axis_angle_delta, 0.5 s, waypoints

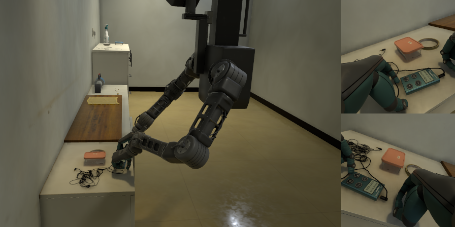R 441 -171 10, 4 25 -97, 99 -14 0, 0, tips 17 39 106, 19 51 107, 7 44 68, -10 41 60. L 459 -26 17, -5 -37 -93, -99 13 1, 27, tips 15 -17 124, 15 -74 125, 6 -44 74, -10 -40 66. Base. Camera 452 1412 715, -15 -95 -28, -99 15 4

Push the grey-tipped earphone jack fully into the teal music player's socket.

right position: -0.2 0.6 -0.6; gripper: 0.0; thumb: 0.0 0.2 -0.1; index: 0.1 -0.1 0.0; middle: 0.0 0.0 -0.1; ring: 0.0 0.0 0.0
left position: -0.4 -0.1 0.0; rotation: -0.80 0.54 -0.25 0.1; gripper: 1.5; thumb: 0.0 -0.8 0.0; index: 0.0 0.9 0.0; middle: 0.0 0.0 0.0; ring: 0.0 -0.1 -0.1
base: 0.0 0.0 0.0
